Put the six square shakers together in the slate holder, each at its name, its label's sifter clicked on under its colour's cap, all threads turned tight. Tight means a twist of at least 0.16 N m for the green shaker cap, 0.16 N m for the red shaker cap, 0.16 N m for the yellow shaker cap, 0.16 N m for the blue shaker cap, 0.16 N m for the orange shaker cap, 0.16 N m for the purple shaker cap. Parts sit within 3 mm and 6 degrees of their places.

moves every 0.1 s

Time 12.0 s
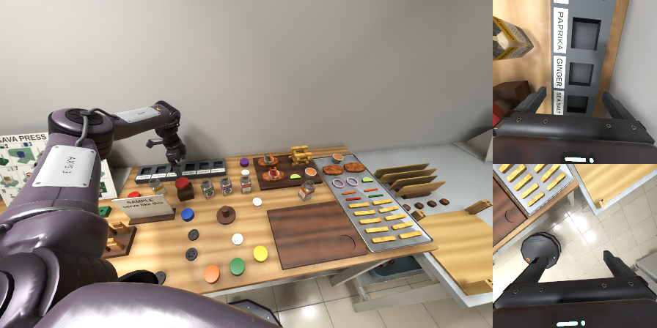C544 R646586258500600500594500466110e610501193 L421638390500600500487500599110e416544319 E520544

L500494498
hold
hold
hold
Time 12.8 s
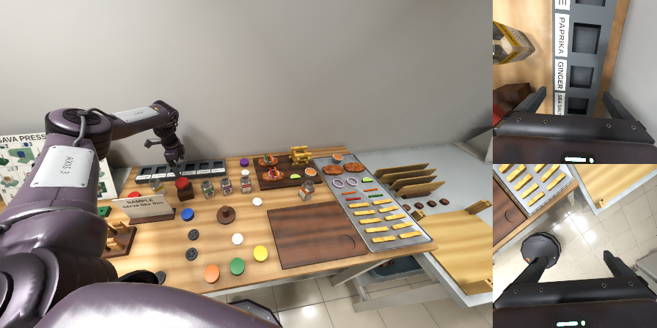C544 R646586259500600500594500466110e610501194 L419640390500600500487500599110e416545319 E520544

L497521500
L500517499
L501511498
L500505498
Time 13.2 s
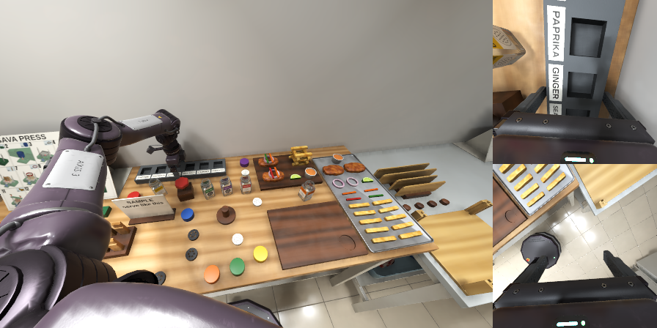C544 R646586259500600500594500466110e610501193 L419648390500600500487500599110e417549320 E520544

hold
hold
hold
L500499499500500500483
hold
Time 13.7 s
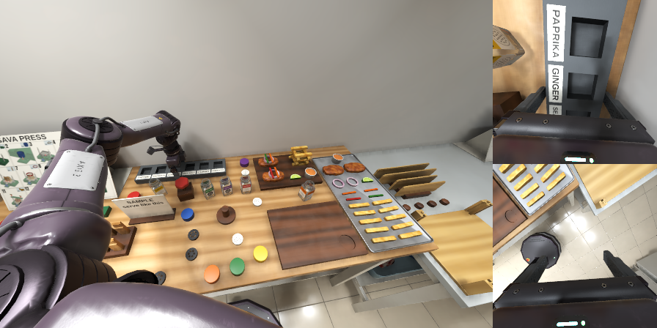C544 R646586259500600500594500466110e610501194 L419648390500600500487500599110e417549320 E520544

hold
hold
hold
L500499499500500500492
L500499498
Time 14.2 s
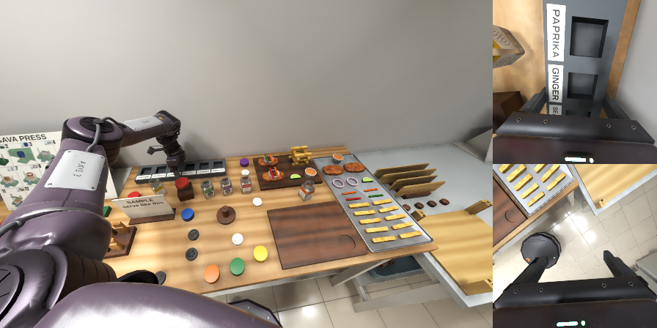C544 R646586259500600500594500466110e610501194 L419648390500600500487500599098e418549320 E520544

L500499495
L501499493
L501499490
L502499489
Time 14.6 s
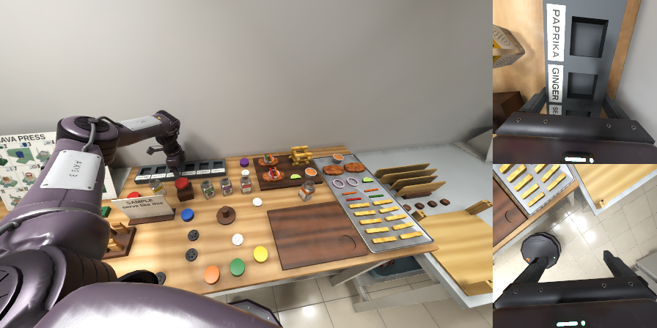C544 R646586258500600500594500466110e610501192 L419648389500600500487500599098e416548318 E520544

L502499489
hold
hold
hold
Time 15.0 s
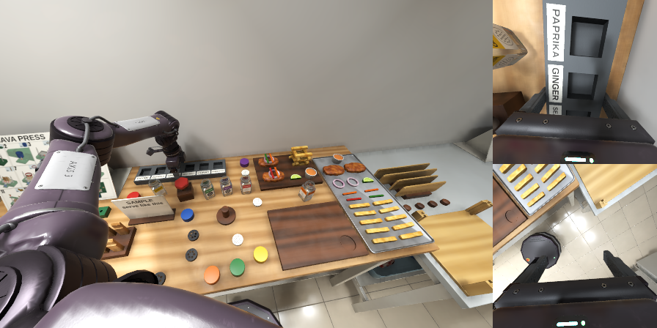C544 R646586258500600500594500466110e610501192 L419648388500600501487499599098e415548318 E520544

L501499489
L502499486499499500500
L502498483
L503498480
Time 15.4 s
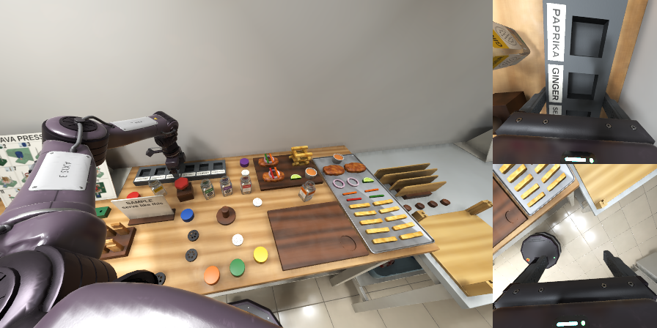C544 R646585258500600500594500466110e610501192 L419648386500600501486499599099e412547315 E520544

L503498478499499500500
L503498478
L503498479
L503498480498500500500
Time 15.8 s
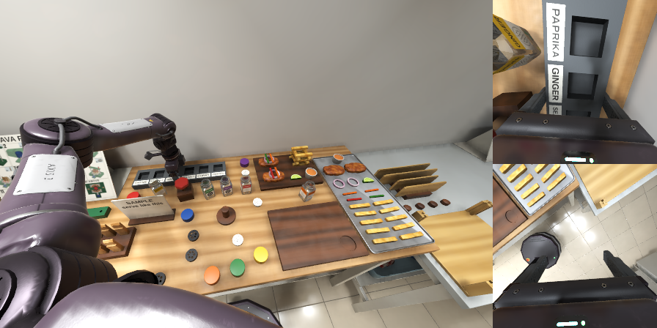C544 R646585258500600500594500466110e610501192 L420648382500600502485498599099e407546312 E520544

L502498485498500500500
hold
L501498490
hold
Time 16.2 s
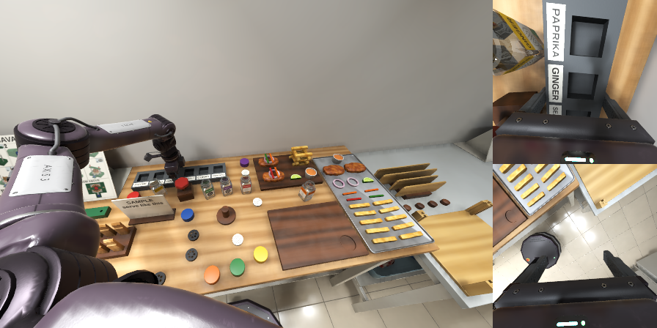C544 R646586258500600500594500466110e610501192 L420648380500600501484499599098e406546312 E520544

hold
L500498496499500500510
L500498498499500500509
hold
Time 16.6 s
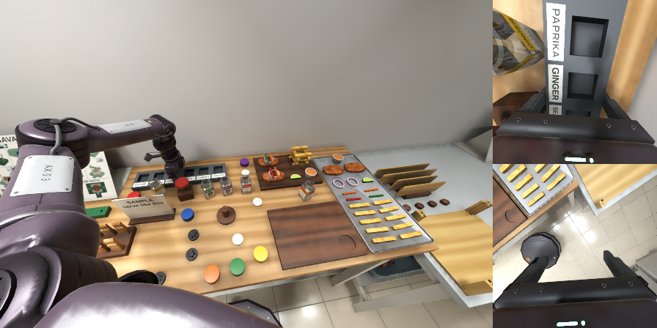C544 R646586258500600500594500466110e610501193 L420648380500600500484500599105e406546313 E520544

L500499499
L500500500
L500498500
L500488499
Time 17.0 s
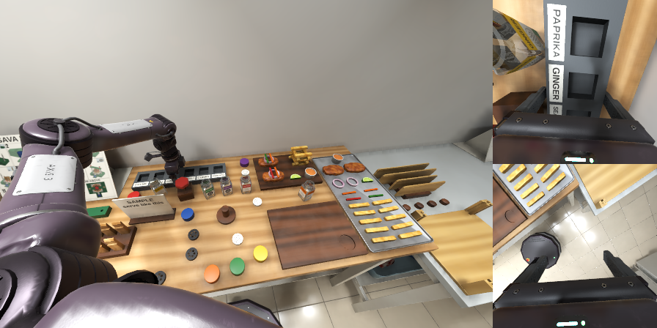C544 R646586259500600500594500466110e610501194 L420648380500600500484500599107e407546314 E520544

L500479499
L499474498
L499475498
L500484499
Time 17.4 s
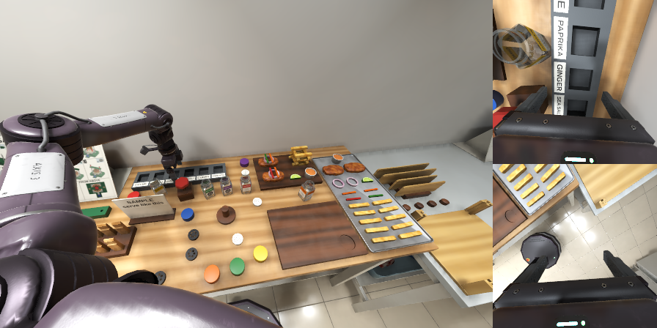C544 R646586259500600500594500466110e610501194 L420638380500600500484500599107e405543312 E520544

hold
hold
hold
hold
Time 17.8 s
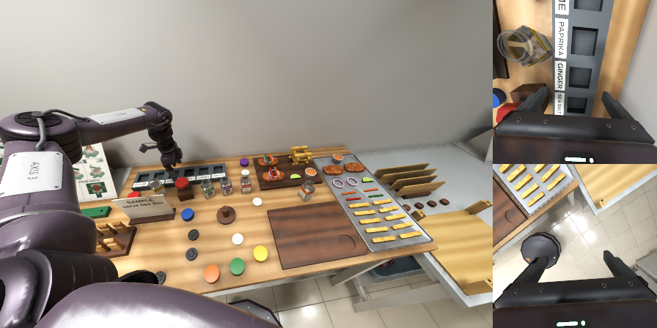C544 R646586259500600500594500466110e610501194 L420637380500600500484500599107e405542312 E520544

hold
L500485498500500500460
L502469498500499500460
L507455498501498500460
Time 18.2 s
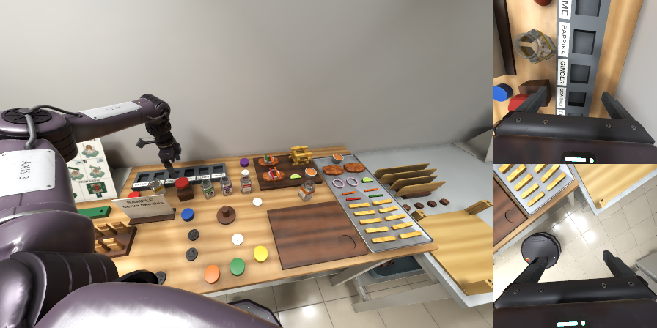C544 R646586259500600500594500466110e610501193 L421628380500600500483500599107e404540311 E520544

L513449495500497500500
L527453490500497500500e505478499
L541464485500496501462e509477501
L550482482500495501500e513480504
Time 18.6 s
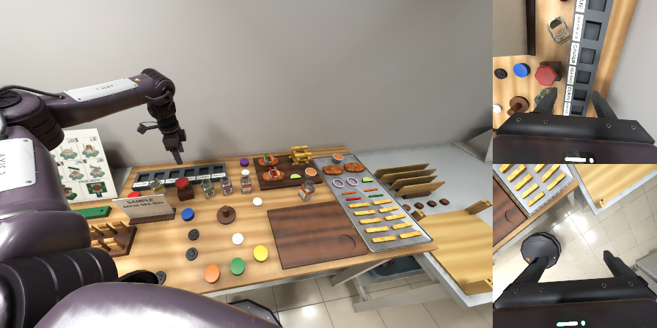C544 R646586259500600500594500466110e610501194 L435610376500600501478499597067e404531309 E520544

L555498481499495500500
L556508481499495500500
L555514481500495499500
L553516482500496499500
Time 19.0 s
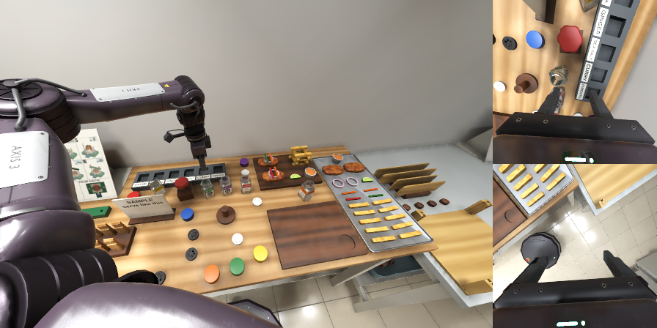C544 R646586259500600500594500466110e609501194 L459614368500600500471500596058e410529313 E520544

L549516482500496499500
L542515485e524502513
L533513488500498500500
L521511492
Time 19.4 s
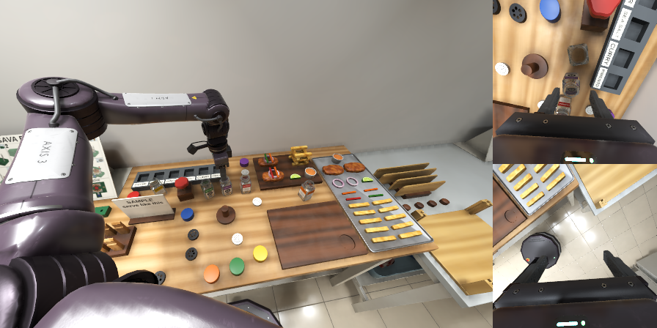C544 R646586259500600500594500466110e609501194 L477621362499600500467500594058e420530319 E520544

L511509495
L504505498500500499500
L500501499
hold
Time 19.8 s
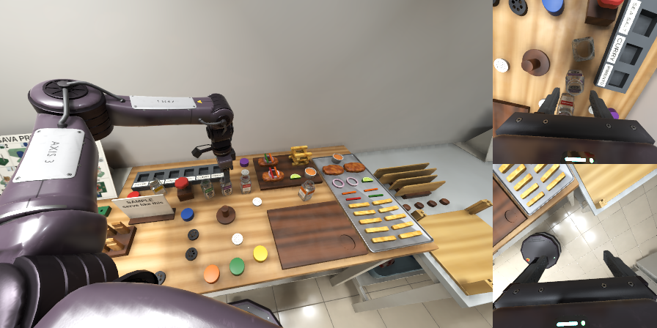C544 R646586259500600500594500466110e609501194 L479623362500600500467500594058e422531320 E520544

hold
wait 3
L498500500
L497500501
L498500500
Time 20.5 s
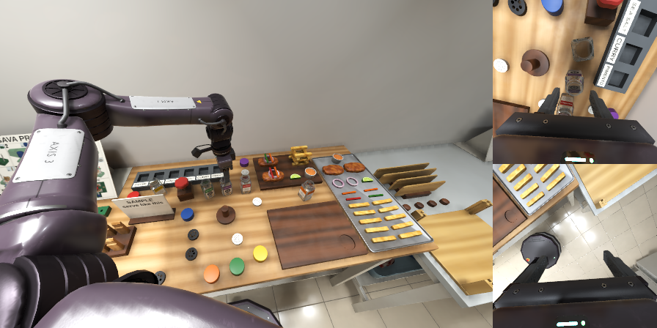C544 R646586259500600500594500466110e609501194 L478623362500600500467500594058e422531320 E520544

hold
hold
L498510498500497500500
L497522497500495500500
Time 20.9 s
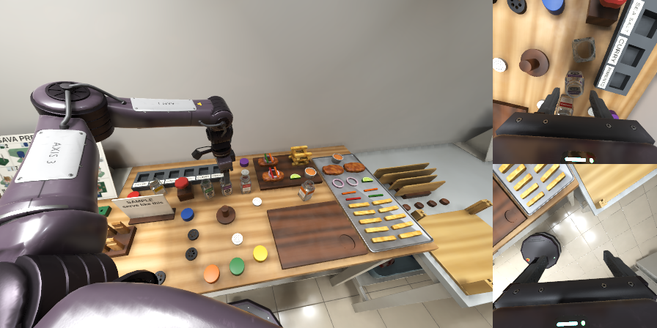C544 R646586259500600500594500466110e609501194 L478626362500600500464500593058e422532320 E520544

L497528498500496500500
L498527499
L499521499
L499514499
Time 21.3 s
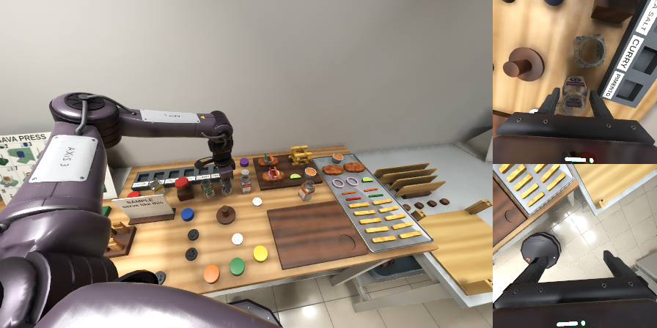C544 R646586259500600500594500466110e609501194 L478637361500600500462500592058e423537321 E520544

L499506499
hold
hold
hold
L499500499500499500482
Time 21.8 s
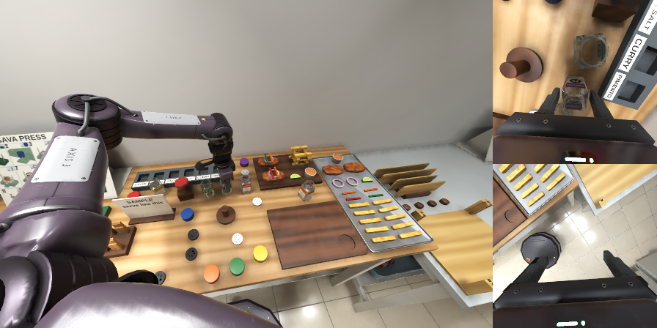C544 R646586259500600500594500466110e609501194 L478638362500600500462500592058e423538322 E520544

hold
hold
hold
hold
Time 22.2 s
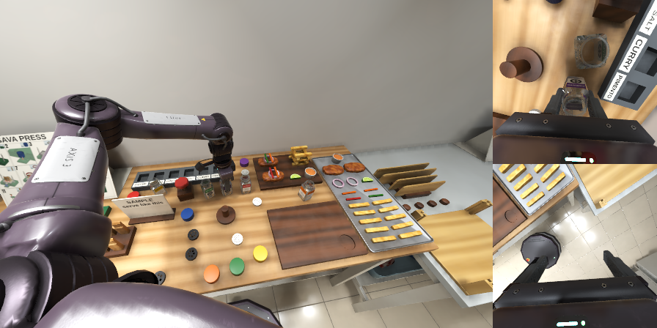C544 R646586259500600500594500466110e609501194 L478638361500600500461500592044e423538322 E520544

hold
L499497500
L498487502500501500494
L496476506500503500500
L490471520500507500500
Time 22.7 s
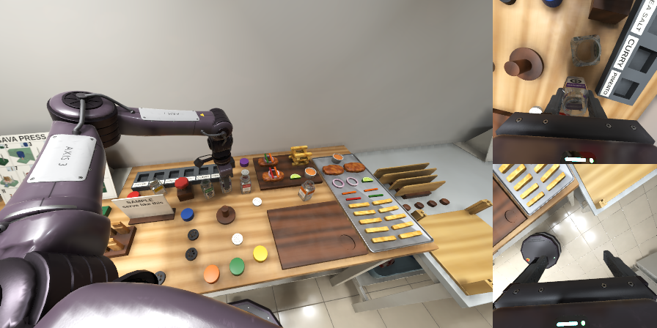C544 R646586259500600500594500466110e609501194 L477633363500600500463500593044e422536321 E520544

L484472534500510500500
L480482542500511500500e517491504
L480494543500511500500e522497506
L482501538501509500500e524504508
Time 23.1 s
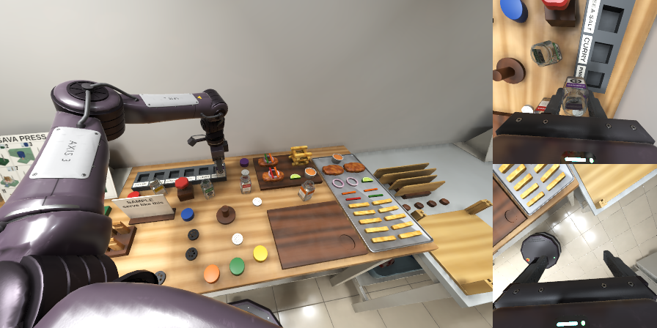C544 R646586259500600500594500466110e609501194 L470625380500600499478501598044e428533323 E520544

L486504530501506500500e522507507
L490505519501503500500
L494506509
L497504503
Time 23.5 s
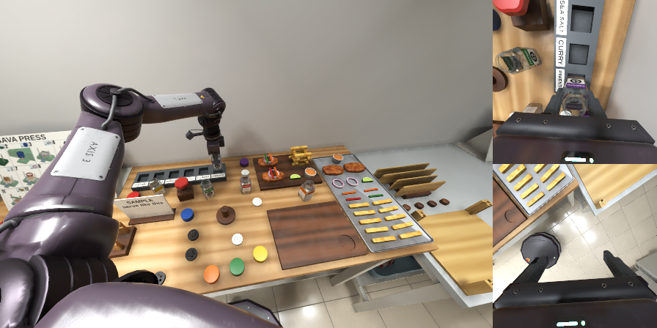C544 R646586258500600500594500466110e609501193 L465627390500600500484500599044e434535324 E520544

L498501500
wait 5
L499499498
hold
hold
